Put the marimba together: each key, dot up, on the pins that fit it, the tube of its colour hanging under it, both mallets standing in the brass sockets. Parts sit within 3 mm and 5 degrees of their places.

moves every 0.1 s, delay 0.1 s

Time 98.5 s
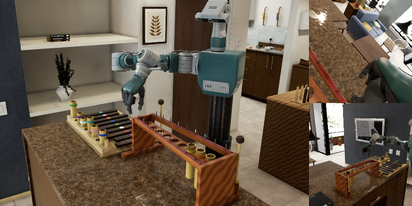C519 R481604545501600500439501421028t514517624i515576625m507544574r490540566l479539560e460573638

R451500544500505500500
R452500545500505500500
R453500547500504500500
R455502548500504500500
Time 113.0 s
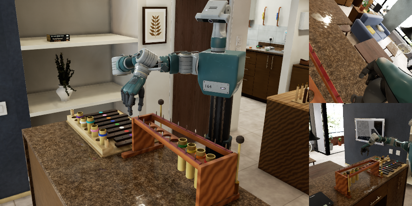C519 R481604541501600500445500417027t515517624i515576626m506543574r491540566l478539560e460577635

R446500538501503501500e501498551
R448502540501503500500
R450503541500504500500
R452506544500504500500
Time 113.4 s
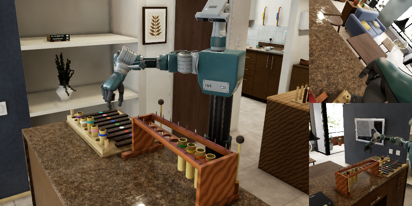C519 R458605557500600501441501419027t515517624i515576626m506543574r491540566l478539560e460576656

R455510547500504501500
R459514550500504501500
R464517551500503500500
R466520552500503500500e518493541
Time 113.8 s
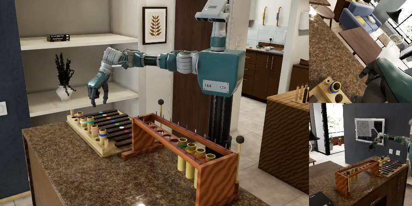C519 R441608573500600500437500422027t515517624i515576626m506543574r491540566l478539560e465574676

R469522549500503500500e518494535
R476528539500503500500e514496525
R484532526
R492531513500501501500
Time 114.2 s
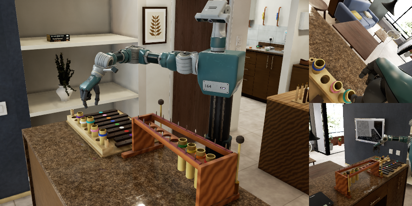C519 R426618595501600500433501425027t515517624i515576626m506543574r491540566l478539560e472572690

R498525505
R502514501
hold
hold
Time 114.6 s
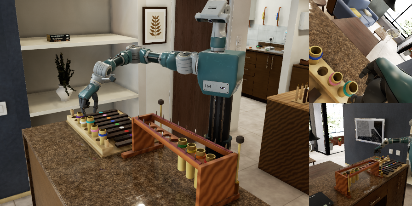C519 R423629598500600500433500426027t515517624i515576626m506543574r491540566l478539560e474571692

hold
R502507500
R502514500
R502518500
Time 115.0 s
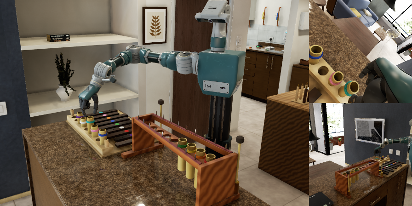C519 R423631598500600500433500426027t515517624i515576626m506543574r491540566l478539560e473571692

R502515501
R502508501
R502502501
hold
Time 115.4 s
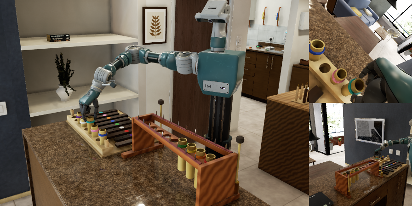C519 R423636598500600500433500426027t515517624i515576626m506543574r491540566l478539560e473571691

Rt500503500i500497500
Rt500505500i500494500
Rt500505500
Rt500504500i500494500
Rt500504500i500494500
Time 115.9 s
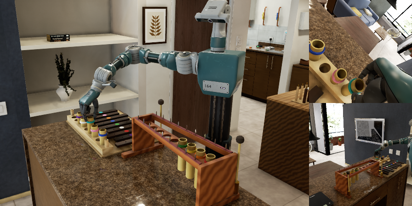C519 R423636598500600500433500426020t515522624i515571626m506543574r491540566l478539560e473571691

Rt500504500i500494500
Rt500504500
Rt500503499i500495498
Rt500508498i501490497m500500497r499500498l501500498
Rt501513497i502486496r500500497
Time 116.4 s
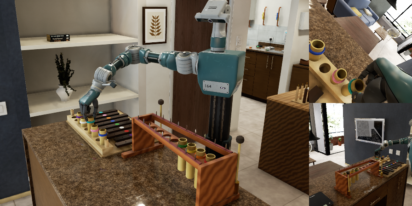C519 R423636598500600500433500426016t515524625i515567626m506543574r491540566l478539560e473571691

R502498500i502488497m500500497l501500497
R502491500t501514497m500500497r500500497
R502483500i501488497m500500497r500500497l501500497
R502477501m500500497
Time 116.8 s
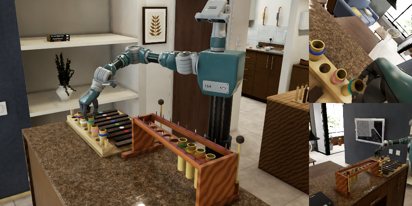C519 R423635598500600500433500426015t515524624i516566625m506544571r491540563l479539557e473571691

R502475500m500500497r500500497l500500498
R503478500m500500497l500500498
R502483500
R502490500t501513497m500500497r499501498l500501498
